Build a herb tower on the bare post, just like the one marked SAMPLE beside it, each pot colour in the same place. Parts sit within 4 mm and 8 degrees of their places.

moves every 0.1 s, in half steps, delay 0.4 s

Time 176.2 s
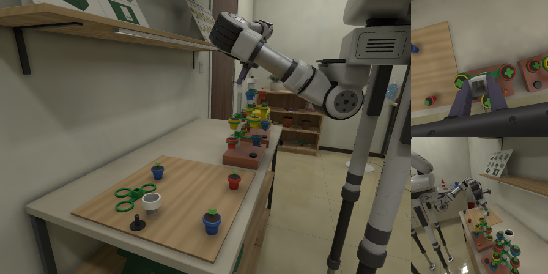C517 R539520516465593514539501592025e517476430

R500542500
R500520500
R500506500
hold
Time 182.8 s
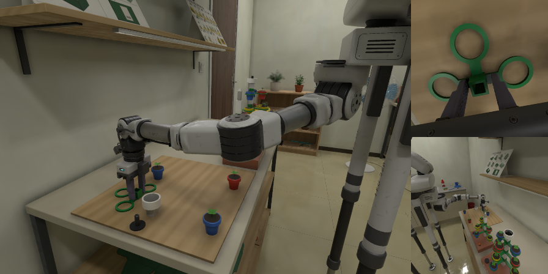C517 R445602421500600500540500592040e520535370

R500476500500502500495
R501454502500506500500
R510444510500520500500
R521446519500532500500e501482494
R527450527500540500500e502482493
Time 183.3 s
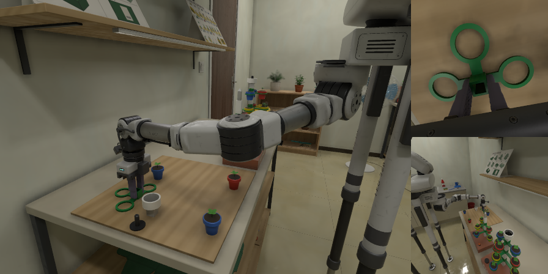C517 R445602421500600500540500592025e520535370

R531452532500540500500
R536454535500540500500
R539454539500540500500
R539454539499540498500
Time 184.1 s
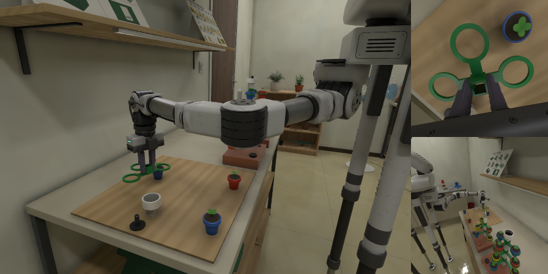C517 R454582430499600500573501568025e520526367

R542454544500540500500
R542456544500540500500
R544458542499540498500
R544458542499540498500
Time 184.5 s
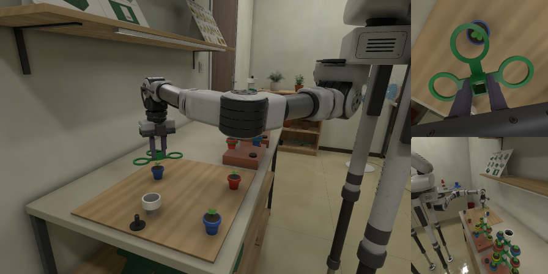C517 R462573438499600500590500544025e520521368

R545458544502542499500
R543458545502542499500
R543458545500540500500e491470522
R543460545500540500500e494454522
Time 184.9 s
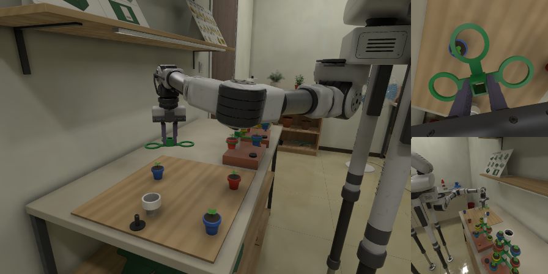C517 R471564447499600500599501517025e518516370

R543462545500540500500
R545462544500540500500
R546464546500540500500
R543464545500540500500e489476533
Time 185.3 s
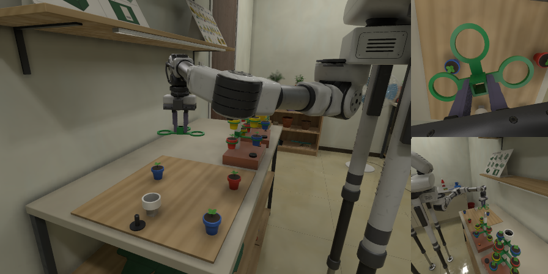C517 R480555456500600500599500488025e517511374

R544466547499542498500e495454531
R543466545500540500500e497454532
R545466544502540499500e493472535
R545466544502540499500
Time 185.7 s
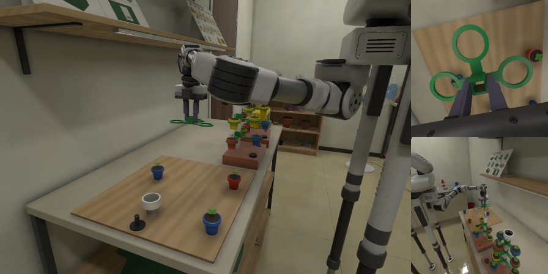C517 R489548465499600500592501460025e515505379

R543466545500540500500
R543466545500540500500
R543466545500542500500
R542466544500542500500
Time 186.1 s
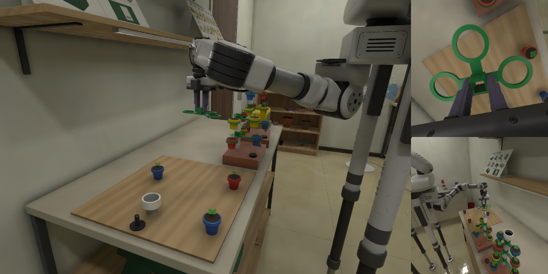C517 R499541474499600500577501436025e514497386

R542466544500540500500
R544466542499540498500
R544466542500540500500
R542468544500540500500
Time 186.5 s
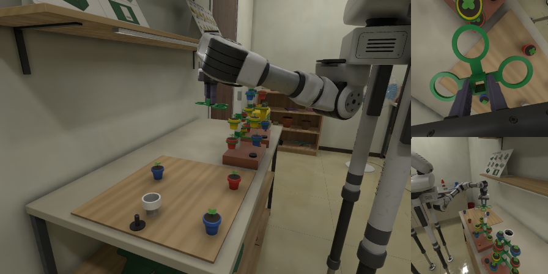C517 R507534483499600500555501416025e512495394

R543468545502540499500
R546470546500540500500
R546472546500540500500
R547476547500540500500
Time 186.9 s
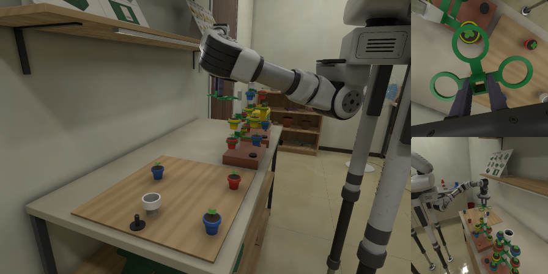C517 R516527492500600500529500404025e510492404

R547480550500540500500
R550488550500540500500
R551492552500540500500
R547500547500534500500
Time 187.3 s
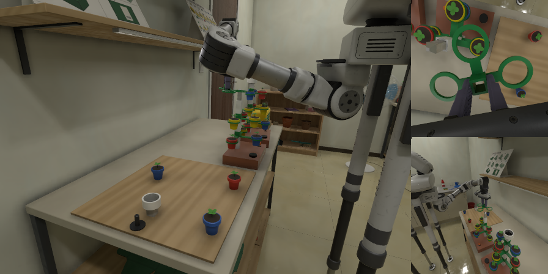C517 R525521501500600500501500400025e510490416

R537504537502526499500
R521506522502514499500
hold
hold
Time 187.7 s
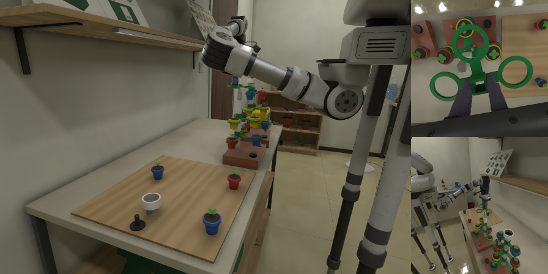C517 R535517511500600500472500404025e511489429

hold
R500506500497500492500
R500512500493500488500e500498497
R498524501494500489500e503490490
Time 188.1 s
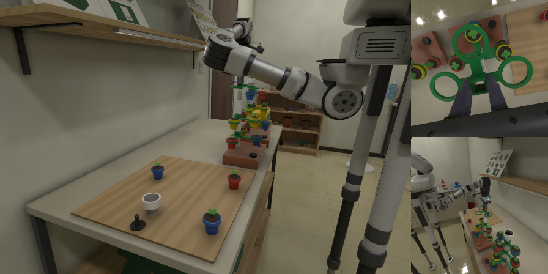C517 R541518516500600500461500408025e512489435

R499532498e500494487
R502546499e493514490
R500554500
R500552500
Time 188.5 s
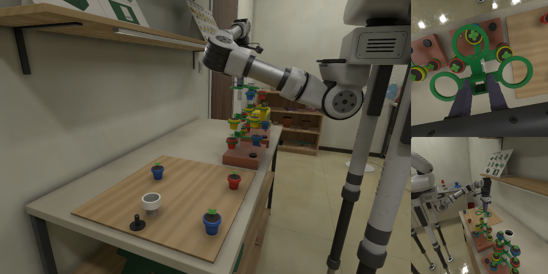C517 R541520516505600498461500408025e512490435

R500538500
R500520500
hold
hold
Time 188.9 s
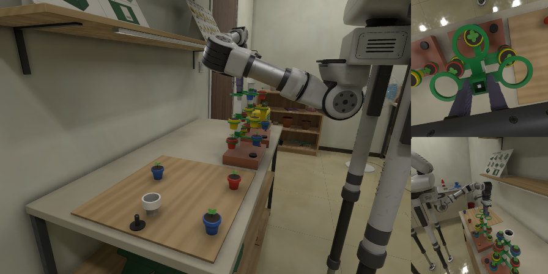C517 R540528516506600498461500408025e511491433

hold
R500498500500500500537
hold
R500500500
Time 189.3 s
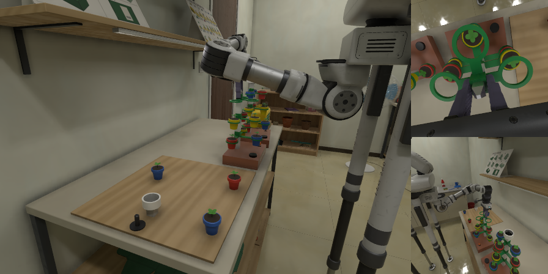C517 R540533516506600498461500408025e510494433

hold
hold
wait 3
R500486500
R497460500
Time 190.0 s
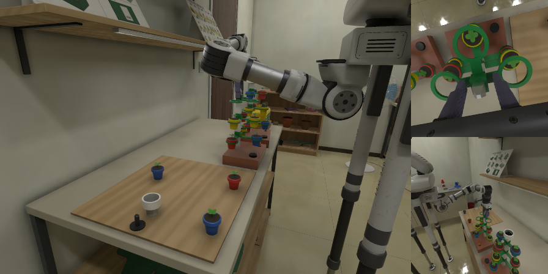C517 R540533516506600498461500408052e510494433

R495440486499496498500
R492434459499488496500
R488450427498480494500
R485474402497476492500
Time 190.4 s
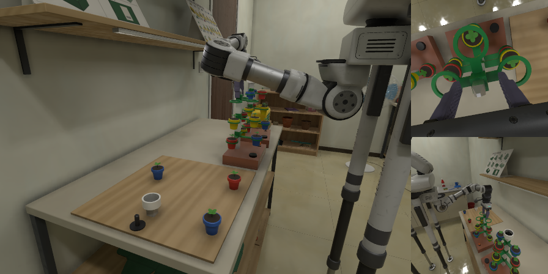C517 R540531516506600498461500408062e510493433

R485506392496476491500
R484534395497478490500
R488558402498478491500e501536387
R489574411498480494500e516516384
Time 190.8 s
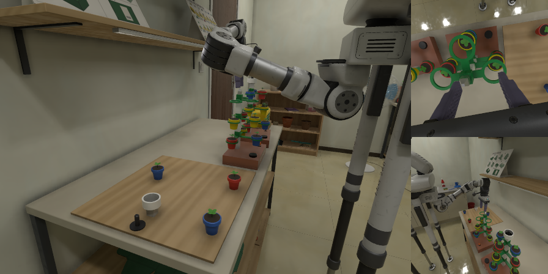C517 R539520506510600498470501405062e511489426

R489582418498484494500e522518392
R489586421498486494500e520538403
R489588424500488493500e519558409
R487588425499488496500
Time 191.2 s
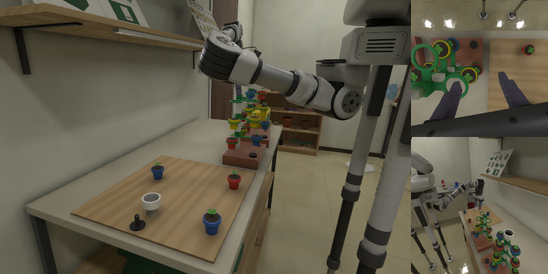C517 R536528485516599498486501401062e510494404

R490588426499488496500
R490588426499488496500
R488588427499490496500
R488588427500490497500
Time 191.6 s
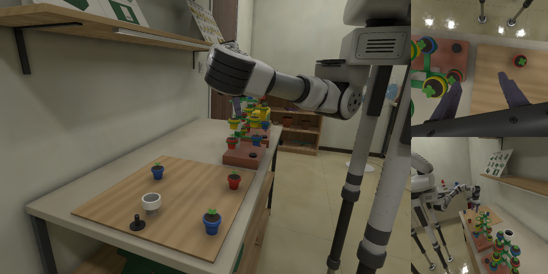C517 R533546469520598500495501400062e514501383

R490588426500490497500
R490586426500490497500
R488578434499490498500
R492562446499492498500
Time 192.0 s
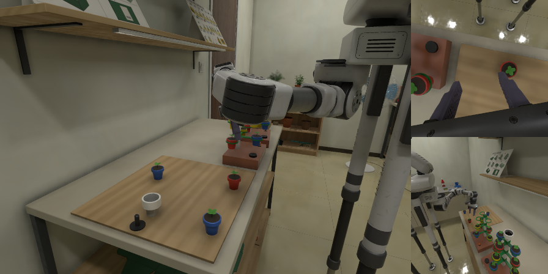C517 R531564455523597501503500400062e522514366

R495540464499494498500
R497518482
hold
hold
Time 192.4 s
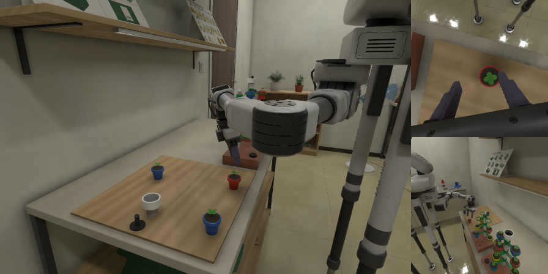C517 R529580440525597503511501401062e534524351

hold
R500520500
R498540501
R498552501
R500548500
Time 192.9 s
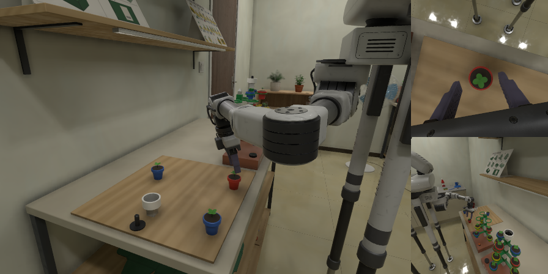C517 R528584437526597504512500401062e538527348

R500530500
hold
R500500500
hold
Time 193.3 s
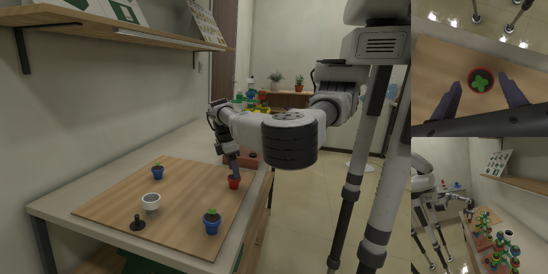C517 R528590437526597504512500401062e538530348

R500500500500500500485
hold
hold
hold
hold
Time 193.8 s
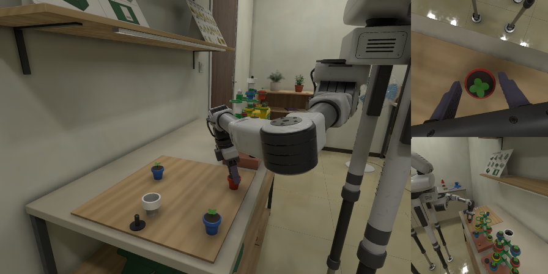C517 R528594437526597504512500401062e538531348

hold
R500496500
R500474500
R502448503
R507424520500504500500
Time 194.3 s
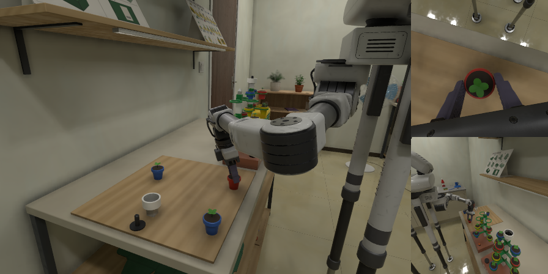C517 R528594437526597504512500401049e538531348

R514412539502508499500
R520410557502510499500
R524416567500510500500
R526418573500510500500
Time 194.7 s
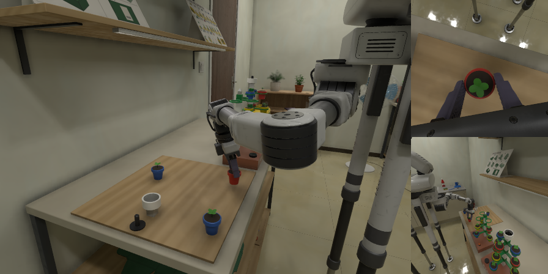C517 R529587438525597504512500401049e538529348

R527420574499510498500
R527422574500510500500
R529424576500512500500
R527424574502512499500
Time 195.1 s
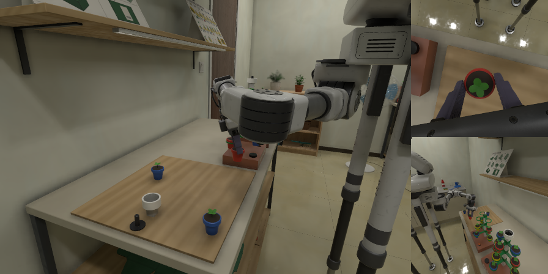C517 R533568451525597502505501400049e526518360

R527422574502512499500
R525420571502514499500
R525418571500520500500
R526418568500524500500
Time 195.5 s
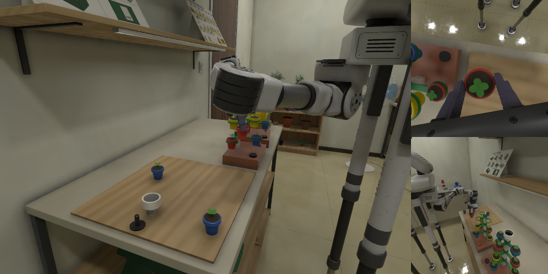C517 R538554464525597499498500400049e517510373

R525418571500526500500
R527426577500524500500e496452602
R530438585500522500500e502456603
R532458591500520500500e506466610
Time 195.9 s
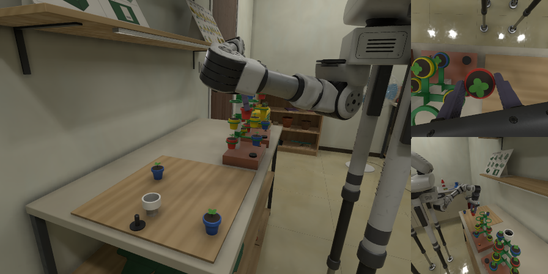C517 R544535481525597496484500401049e510498397

R533474592500518500500e510478607
R529496580502512499500e511490589
R522510561502508499500
R509512533
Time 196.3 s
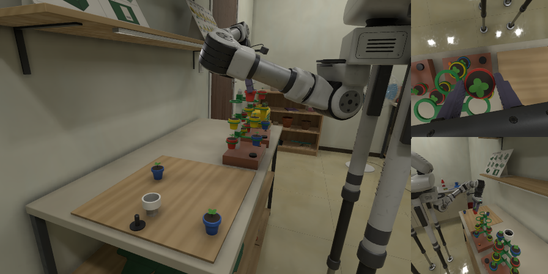C517 R550522497524597492468500405049e510489418

hold
hold
hold
hold
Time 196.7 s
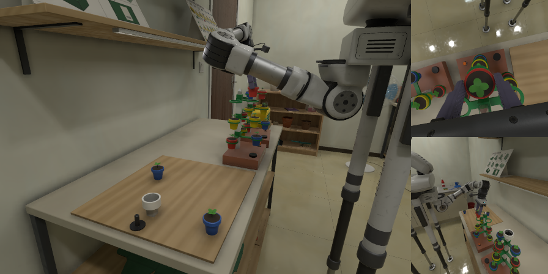C517 R555522510524597490461500408049e512488431

R500516500
R500532500
R499542498
R500540500
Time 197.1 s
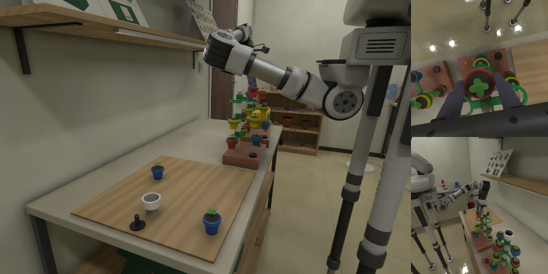C517 R555523510524597491462501408049e512488433

R500536500
R500530500
R500520500
hold
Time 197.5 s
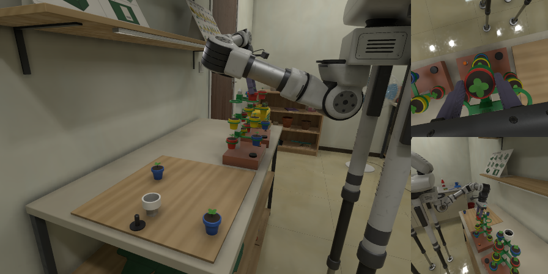C517 R555529510524597491462501408049e511491432

hold
hold
R500500500500500500513
hold
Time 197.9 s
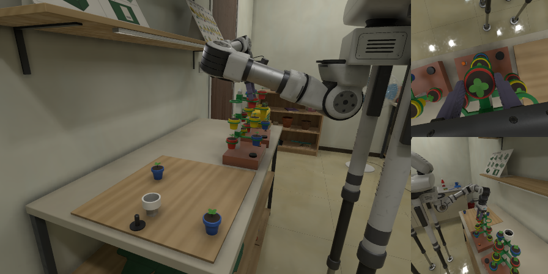C517 R555534510524597491462501408049e510494432

hold
hold
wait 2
R496486501
R490460503
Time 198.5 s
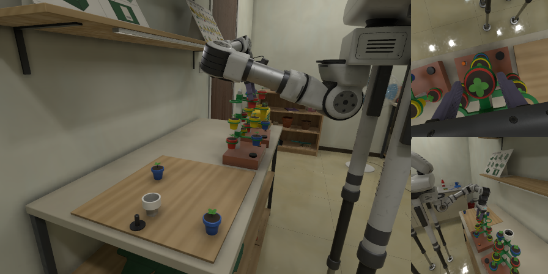C517 R555534510524597491462501408062e510494432

R482446493
R471450471500498503500
R460466443501494504500
R451486414502494506500e495494402
R450504398502494506500
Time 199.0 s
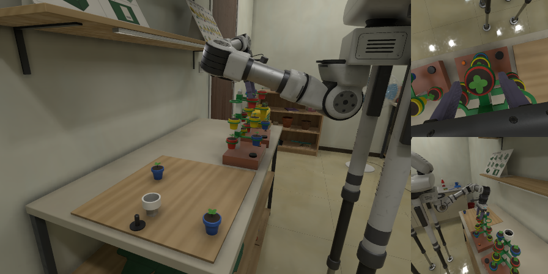C517 R554531510524597491462501408062e510493432

R450516395502494506500
R451524397501494504500e508524382
R451530397501494504500e526502377
R452534398501496504500e532506379
